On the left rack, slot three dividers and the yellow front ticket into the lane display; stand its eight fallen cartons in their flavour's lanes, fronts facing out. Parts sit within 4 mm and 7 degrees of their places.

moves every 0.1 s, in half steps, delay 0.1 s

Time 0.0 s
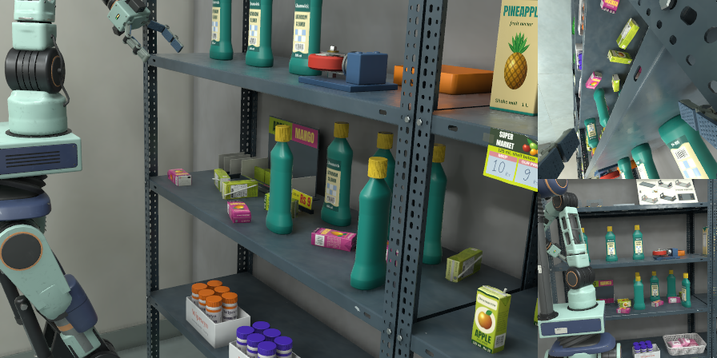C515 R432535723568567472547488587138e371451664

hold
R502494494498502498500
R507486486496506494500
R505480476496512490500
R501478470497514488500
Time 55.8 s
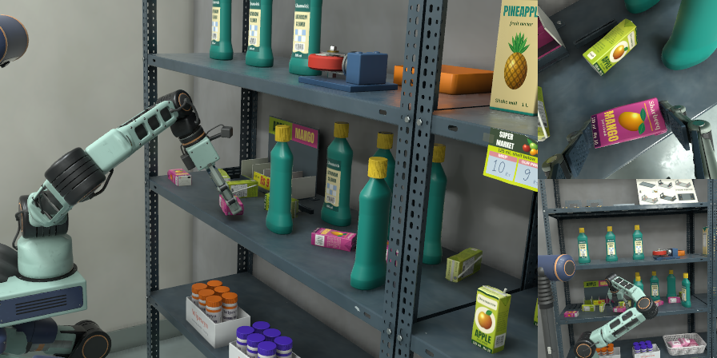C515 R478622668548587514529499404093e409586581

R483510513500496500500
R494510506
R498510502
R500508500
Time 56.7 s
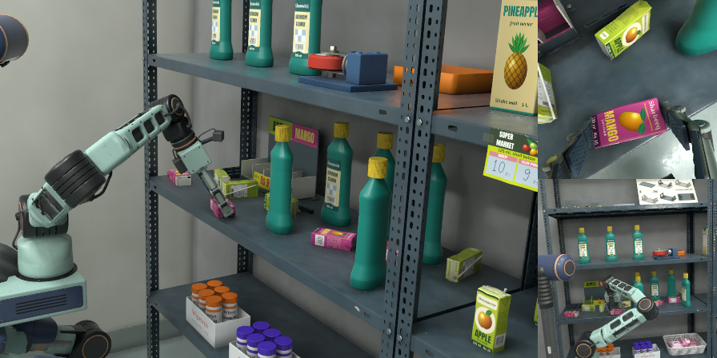C515 R476624669548587515530499405093e409587580

hold
hold
hold
hold
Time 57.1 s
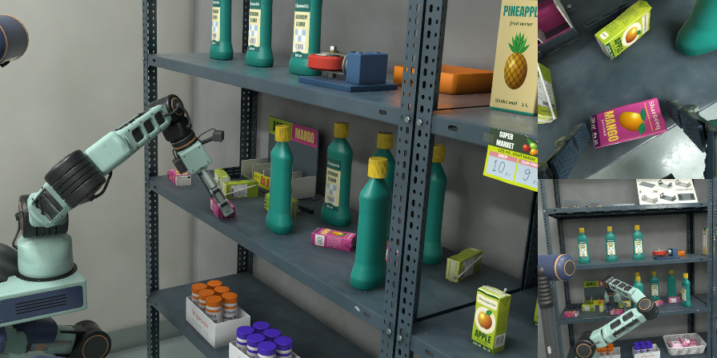C515 R476624669548587515530499405115e409587580

R498490498502502502500
R498474496504504504500
R498460494508506506500
R498458490511512513500
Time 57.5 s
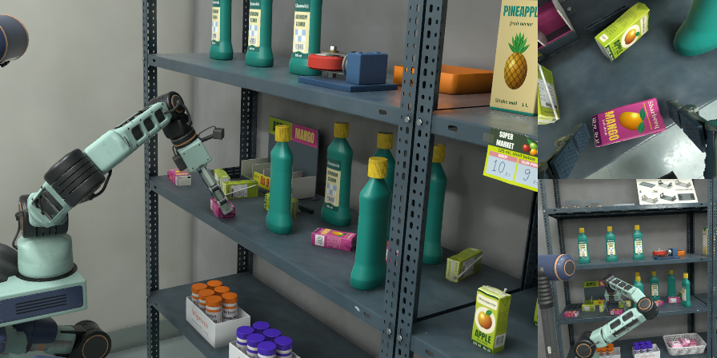C515 R476620669546587516528502404115e408585581

R499462486517518517500e500498502
R501472486519520519500e502504500
R501482486519522521500e502504498
R501488488519524523500e502502498
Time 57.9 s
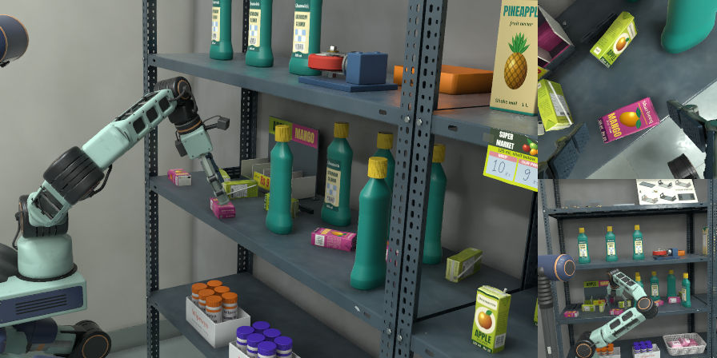C515 R475613666537590521514517403115e408585581

R500494490521524523497e502504498
R500496490519524521500e500506498
R500496490519524521491
R500498490517524523500
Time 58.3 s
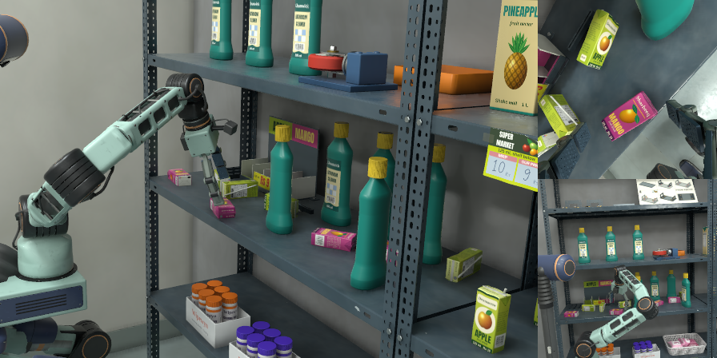C515 R475611664526592529492532406110e409586580

R502498490517524523492
R502498492517526523500
R502500490517526523491
R502498490517524523500
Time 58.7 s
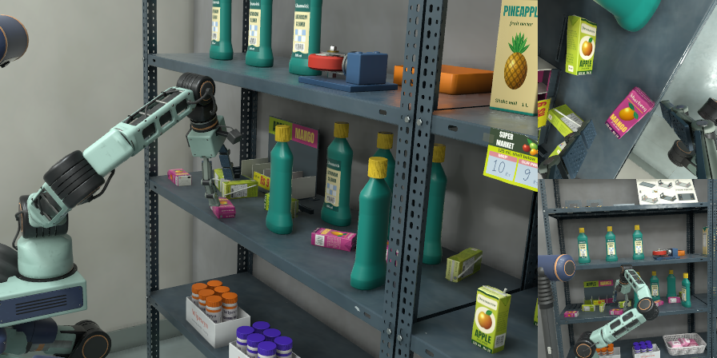C515 R476611662517591537468540414097e408587580

R502498490517524525492e504510496
R500500492515524525500e506510496
R500500494515524525492e502508496
R500500494513524525500
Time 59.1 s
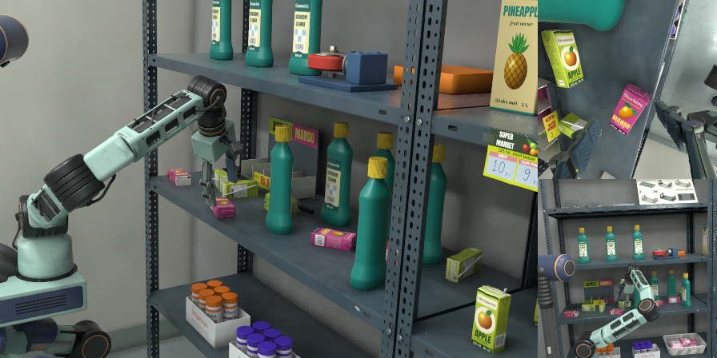C515 R476610660506588547443542429079e409589579

R502500494513526525491
R504500494513524525500
R504500494513524527494
R504502496513524527500e508512498
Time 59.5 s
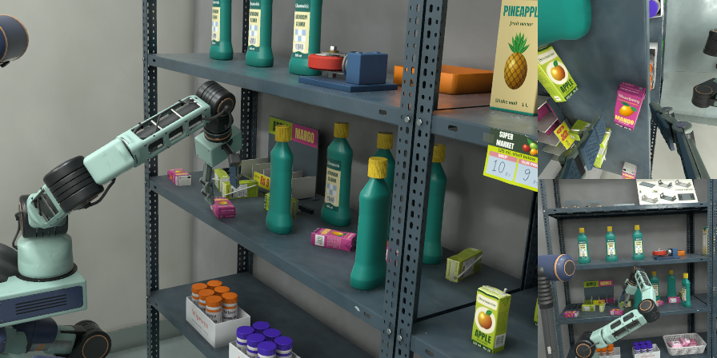C515 R477610659500584554426536443068e409589579

R504502496513524527500
R506502496513522529500
R506500498511520527500
R506502498509518522500
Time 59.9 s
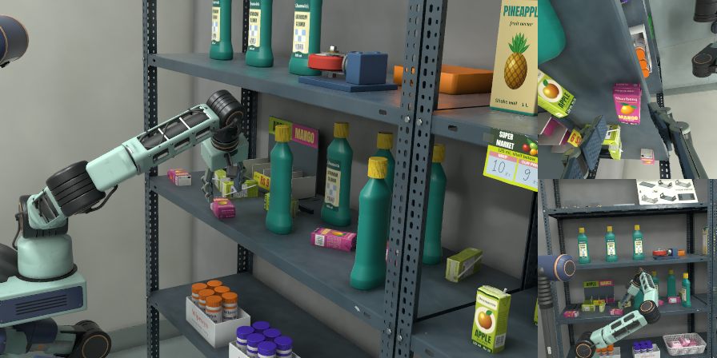C515 R478610658492578563410521462066e410591579

R504500498505514518500
R504500498503510514500
hold
R500500500502502502500
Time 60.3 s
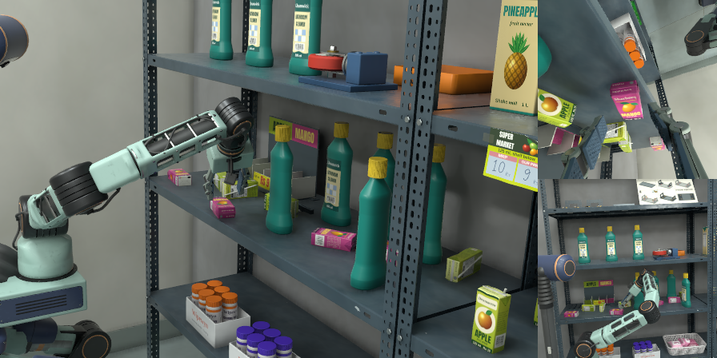C515 R479610658489575565405513470066e411591579

hold
hold
R500508500494500500500
R500514502488500501500
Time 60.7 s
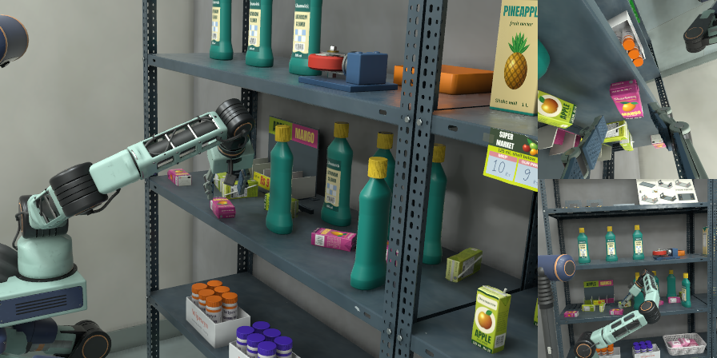C515 R479611658489575566405512471066e411591579

R500522504482502503500e509484514
R500532504478502505500
R502538504478502505500
R502538504478500503500
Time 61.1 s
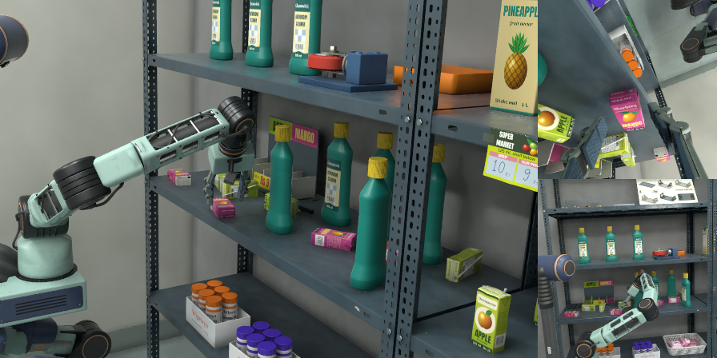C515 R479616658488583555405506470066e413587583

R500528504482500503500
R500516502488500501500
R500508500
R500502500
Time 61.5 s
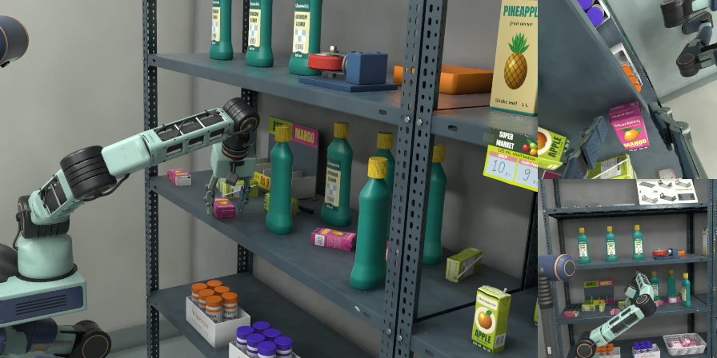C515 R479622659486588545405501470066e414584586

hold
R500498500500500500477
hold
hold
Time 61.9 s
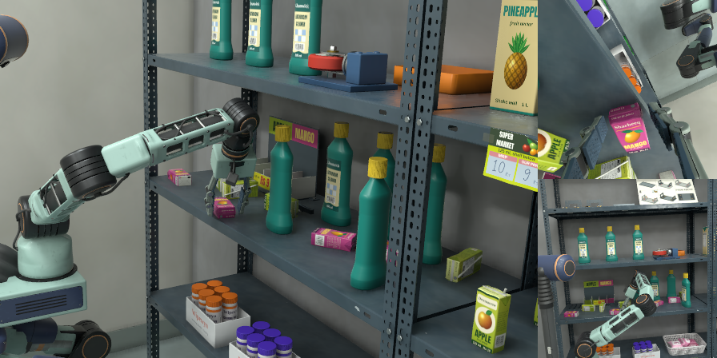C515 R479622659486588545405501470059e414584586

hold
hold
hold
R500492500502500498500
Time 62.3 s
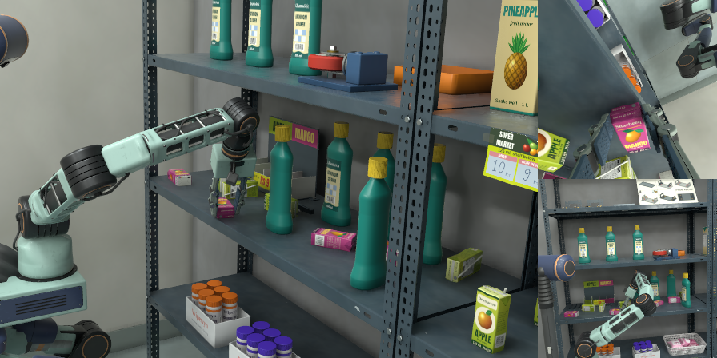C515 R479622659486588545405501470045e414584586

R498486500504500496500
R494482502507500488500e479504483
R494480504507500480500e467506474
R500476510507496474500
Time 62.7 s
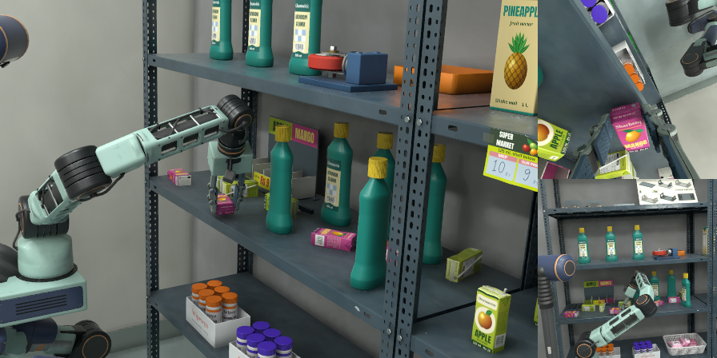C515 R478618659494587548405510470045e410584583

R505474516505492468500
R509474522504488466500
R513472527500486466500
R517474531498486468500
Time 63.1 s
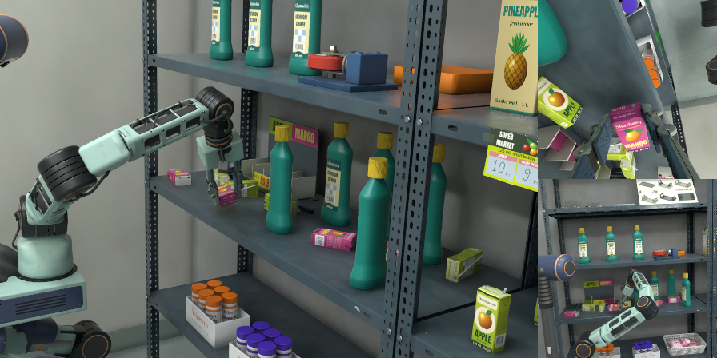C515 R480613664511586550413533463045e405584580

R519474531498486468500e498498500
R521474529496486468500e502500500
R519472529496486466500e502498502
R519474531494484466500
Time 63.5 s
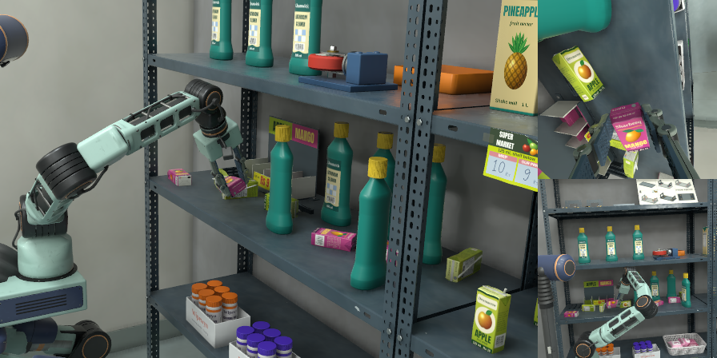C515 R485607672529582549431554451045e405583581

R519474531494484468500
R521474531493484470500
R521474531492484468500
R518474533492486468500
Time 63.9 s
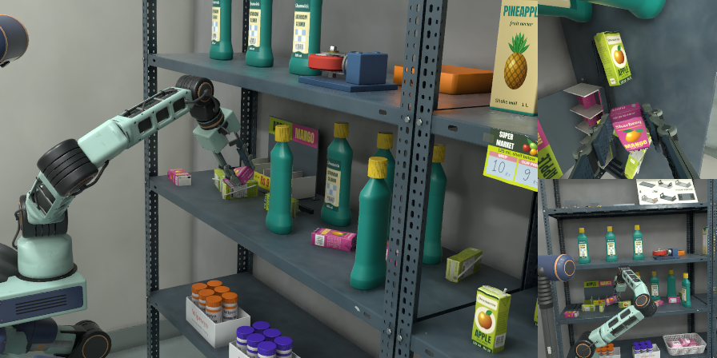C515 R489602678540577549449563441045e405581582

R518472533492486468500e506498504
R518474533492484468500
R519478531491484470500
R518478535490484467500
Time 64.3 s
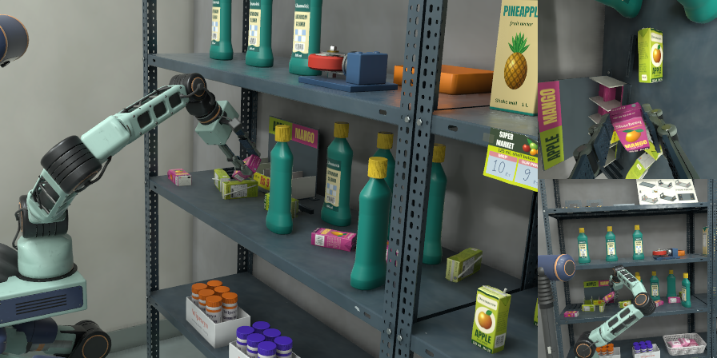C515 R493597685552570549473568432045e407580584

R518478537490486467500
R518482539489486469500
R518484539487484469500
R516486541487484469500
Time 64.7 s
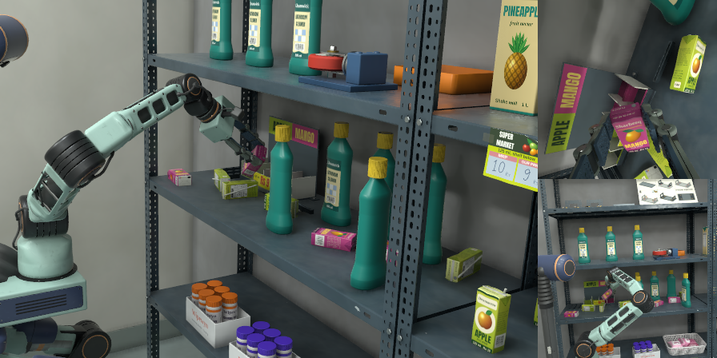C515 R497593694562560550497565424045e408577587

R514486543487486469500e513492515
R516486543487486469500
R518486543485486469500
R518488541485486469500
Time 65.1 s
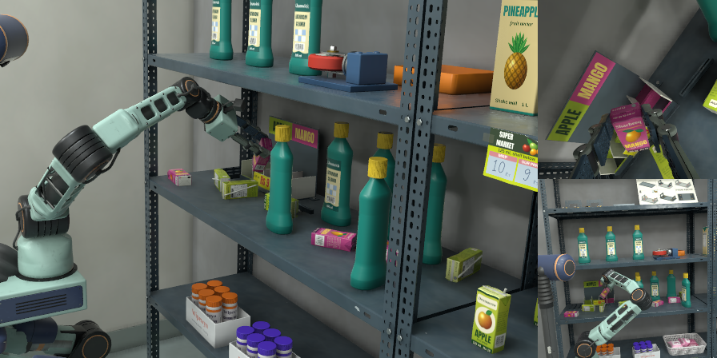C515 R500590703570550551520555419045e411575591

R518490541485486471500
R520492539483488471500
R522492541479488471500
R524494539477488473500
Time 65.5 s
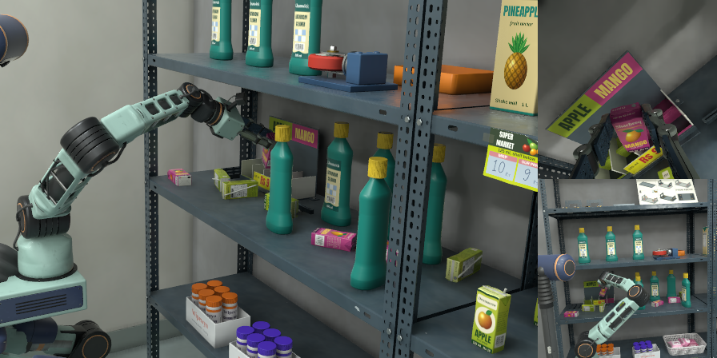C515 R505588712575541552539537416045e414571596

R526498537475488477500
R526504535473490481500
R524508535471490487500e524486545
R521512529472492493500e524490543
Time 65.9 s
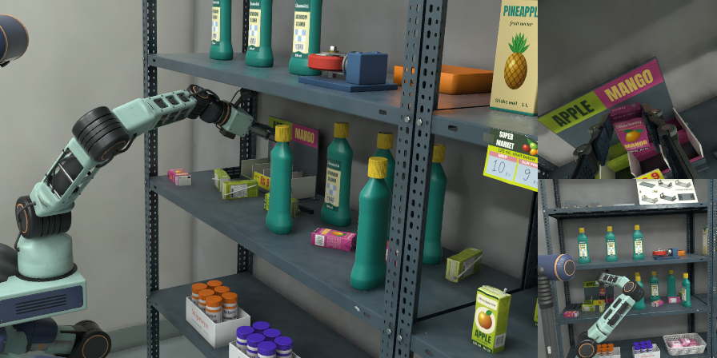C515 R511589720576541551550513414045e418567605

R517514523476494497500
R511510517482494499500
R507508512488496499500
hold
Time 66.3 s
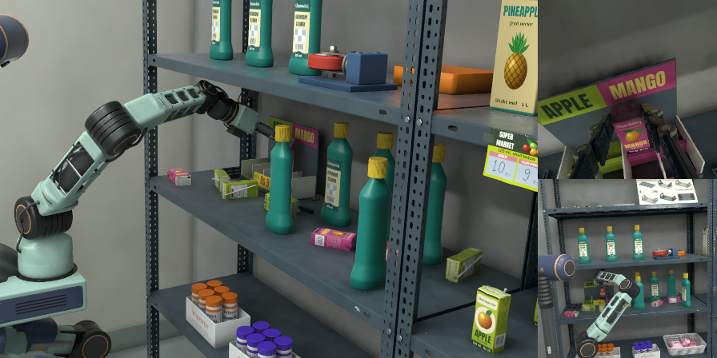C515 R513592724575547547554500416045e422566612

R500500502498500500500
hold
R500500500
R502500500
R508500504
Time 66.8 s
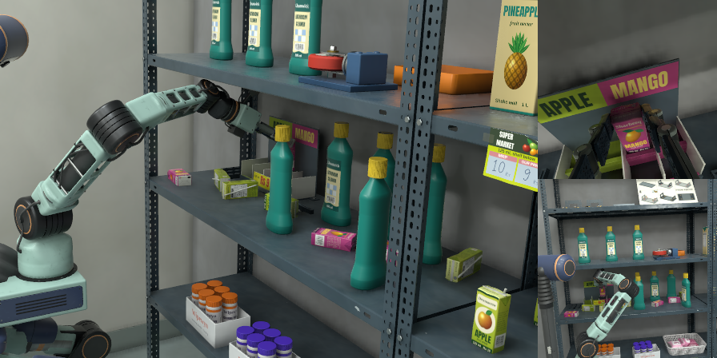C515 R514592724575547547554499416045e422566613

R516502511500498500500
R516506511500498502500
R512510507
R506518502
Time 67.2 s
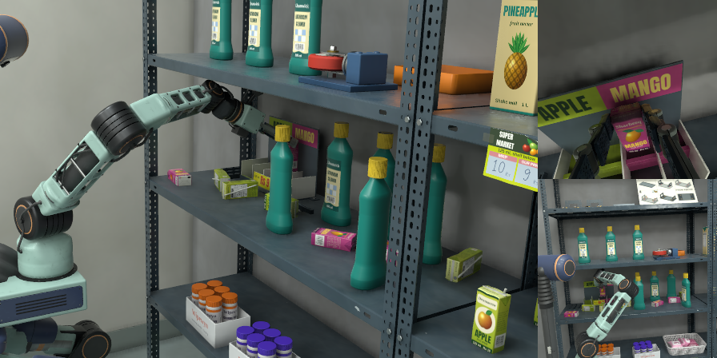C515 R516593726574548548554500416045e425567615

R502524500
R500524500
R500520500
R500516500
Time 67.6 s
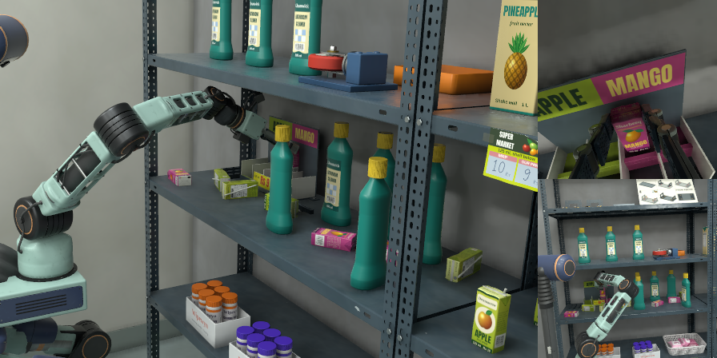C515 R517598726574548547554500416045e425568614

R498514500
hold
R500502500498500500510
hold
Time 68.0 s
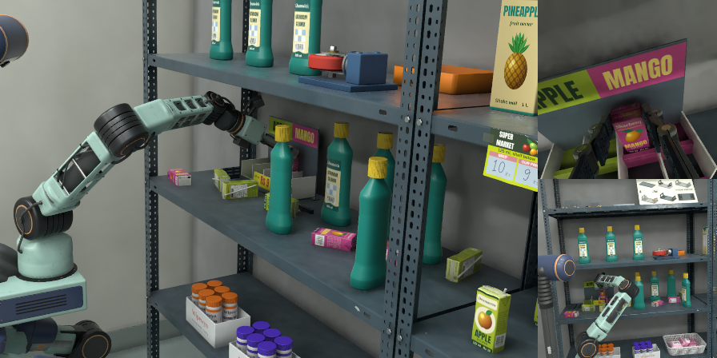C515 R517600726574548548554500416045e425568614

R500502498500500500500
hold
R500500500
hold
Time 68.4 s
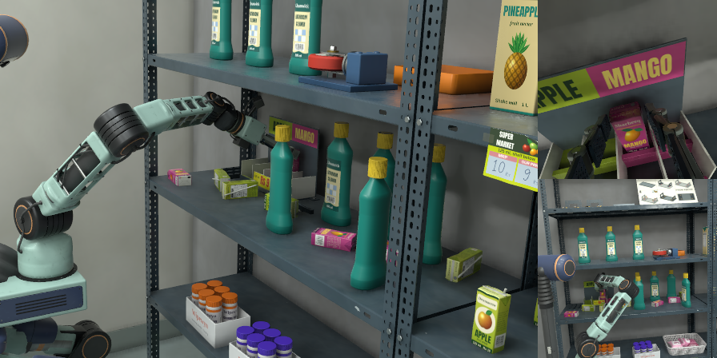C515 R517600726574548547554499416055e425568614

hold
R498484498e502504498
R496468498
R492466496
R486476489500498498500
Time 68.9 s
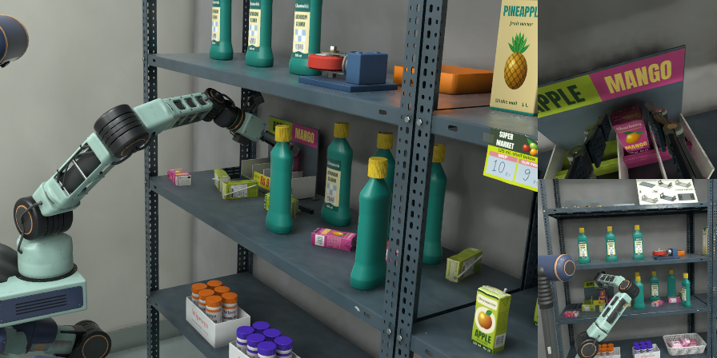C515 R516596726574548548555499416055e425567614

R475488473496498494500
R462498456492496490500
R455502434484494489500e449498442
R456508412474494489500e443504433
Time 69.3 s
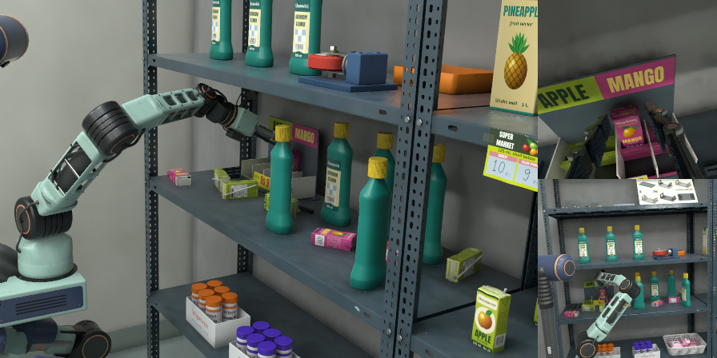C515 R510594719575546547556493418055e416566605

R459510400469494489500e439510433
R461510394464492490500e437514435
R463510394462492492500e441520439
R465510394462492494500e443524445
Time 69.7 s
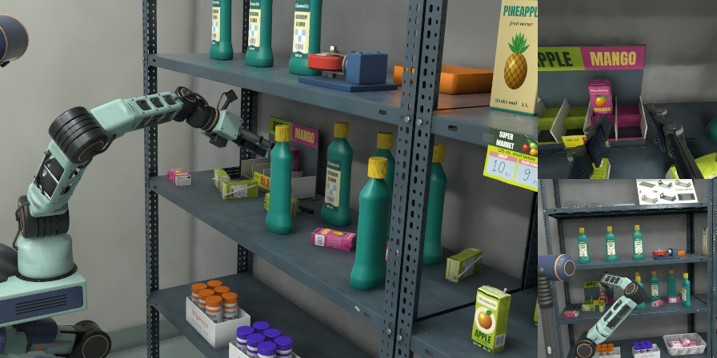C515 R501596697577550540559469425055e402569591

R465510392460492494500e442528447
R465508392460492494503e444532451
R467510396462492494500
R471510395462490496505
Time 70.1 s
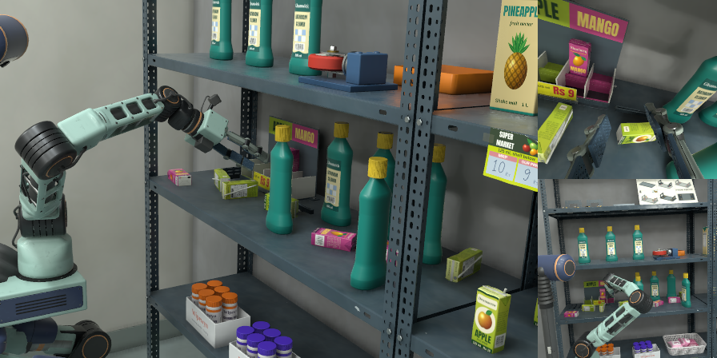C515 R494598674578555530561447441058e389576579

R475510395462490496500
R481510395462490496503
R491512397460490498500
R503510402462490498503
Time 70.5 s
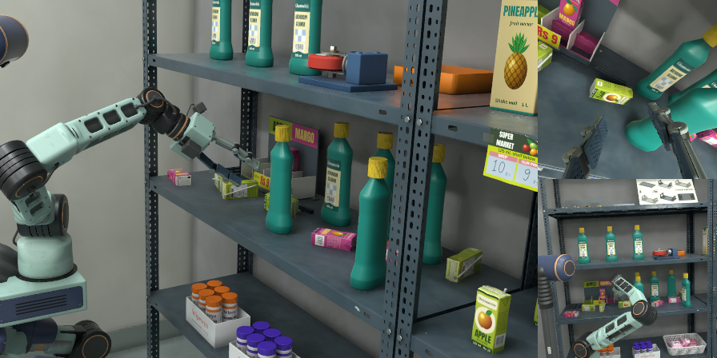C515 R489600651578559520562431463064e379584572

R514510405462490498500
R524510407464488500503
R532510417464488502500e506514492
R540510424464488500504e516508497
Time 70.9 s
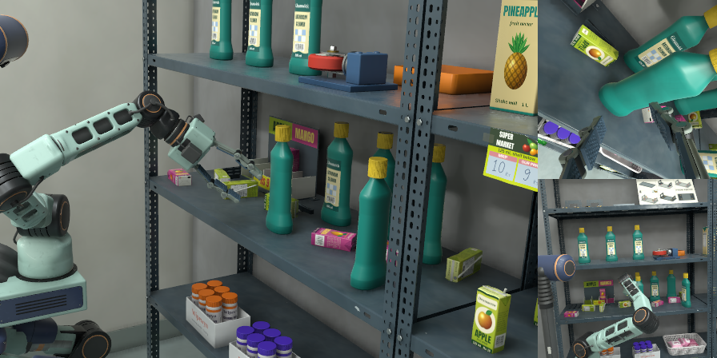C515 R493602631577563511564424490071e376589569

R549510438462486500500e526496505
R558508451462486502500e536490510
R562508463464486502500
R566508467464486502506
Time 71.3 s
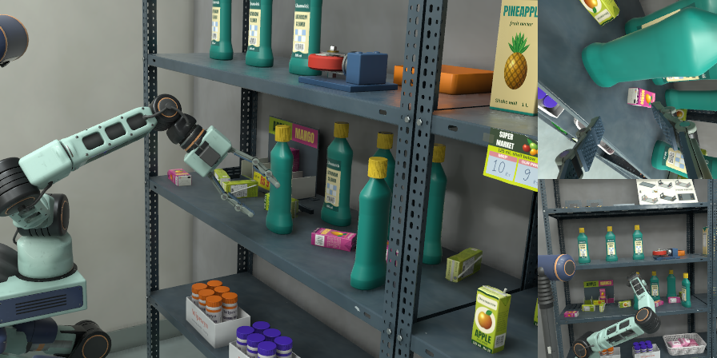C515 R504604619575566501564426518075e384587571

R570508469464486502500
R569508471466484502503
R569508471464484504500e555494521
R569506471464486504500e557494525
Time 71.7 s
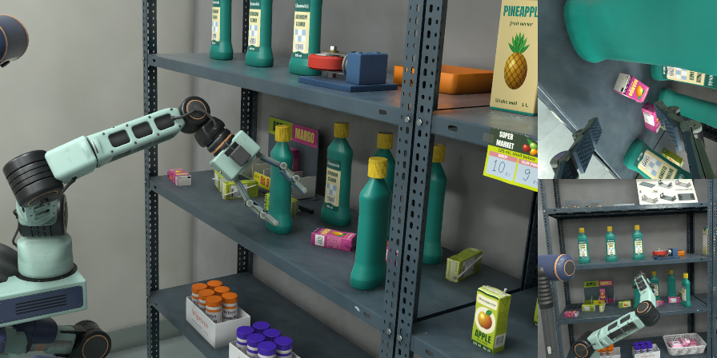C515 R519606612574567493563436544083e395585575

R571506473464486504503e557494527
R571506473466484504500
R571508473466484504500
R571506471464486504500
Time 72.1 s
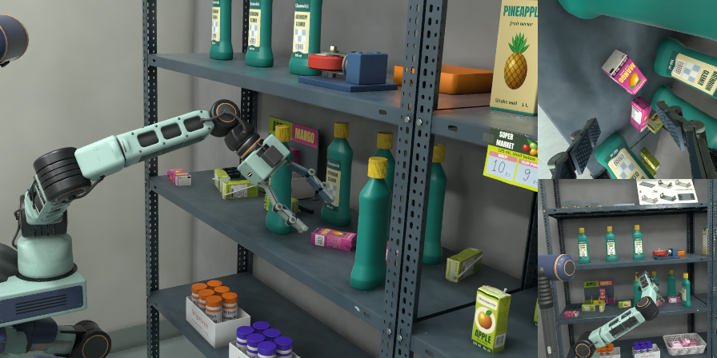C515 R536607605572567483558455568086e408584581

R571506473464486506500e560504537
R571504473464486508500e562510539
R571504473466486508500
R569502475466486508500
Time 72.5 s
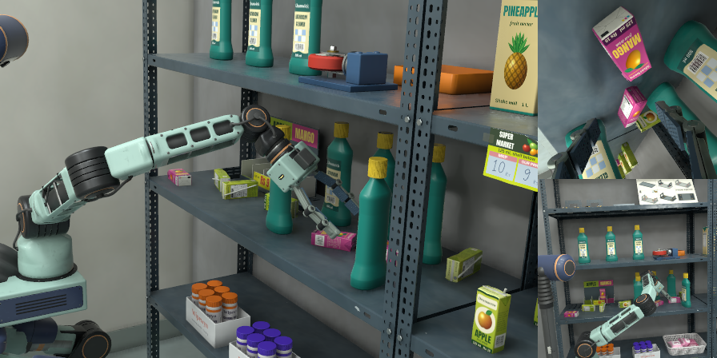C515 R549608599571566474552476582086e421585590

R563500477470488507500
R555498481474488505500
R541500488480492503500
R524500493488496503500
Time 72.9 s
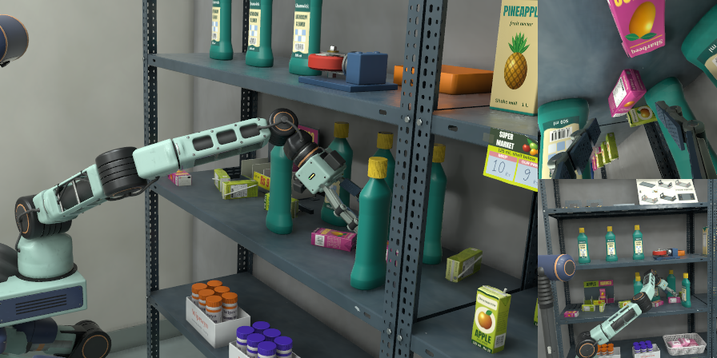C515 R562608594570564467545497589086e431587599

R512500499494498502500
hold
hold
hold
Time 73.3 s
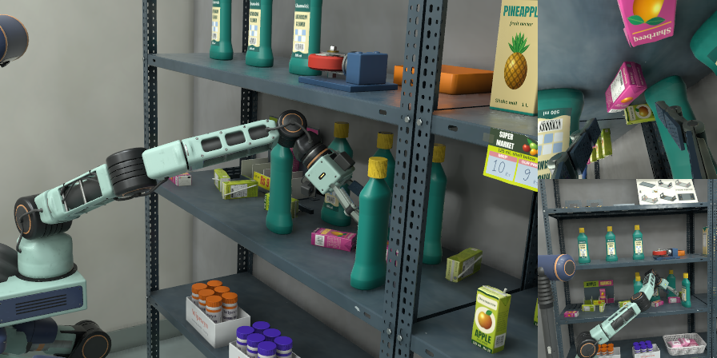C515 R565608594569563465544502590086e433587601

R504516504502500502500
R508534508504500506500e512520505
R508552510504500510500e520526507
R508556510504498510500e520526507
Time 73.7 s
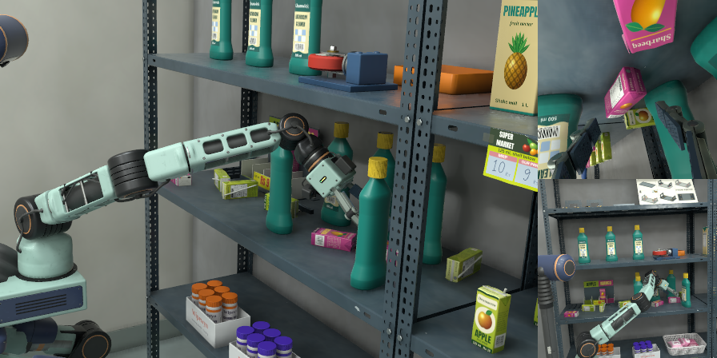C515 R565613595567566466543502590086e435591602

R506548506504498510500
R502534500504500508500
R500516500502500504500
hold
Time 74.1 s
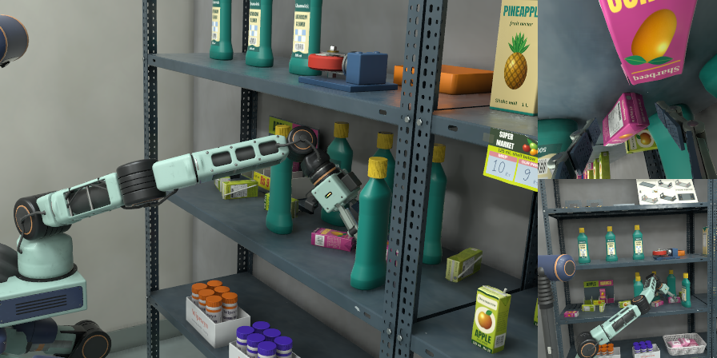C515 R566622596563571468543502590086e438594603

hold
R500500500500500500460
R500500500500500500460
R500500500500500500460
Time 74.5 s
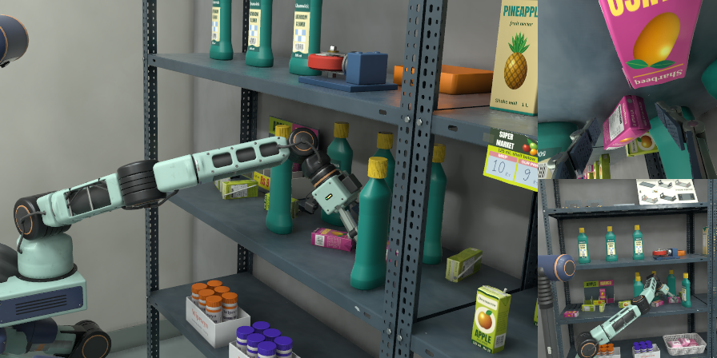C515 R566622596563571468543502590081e438594603

R500500500500500500460
R500500500500500500466
hold
hold
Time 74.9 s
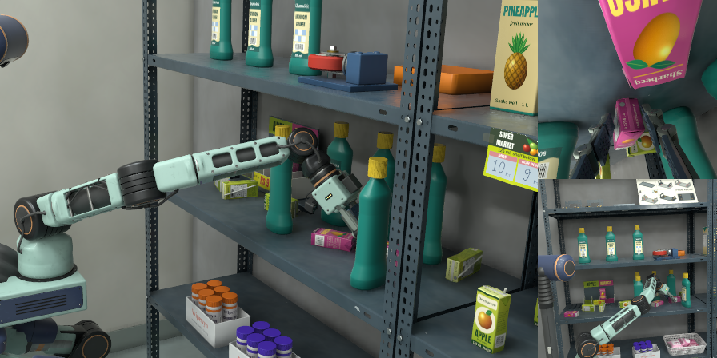C515 R566622596563571468543502590030e438594603

hold
hold
R500500500500500500497
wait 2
Re504508498
Re508522494
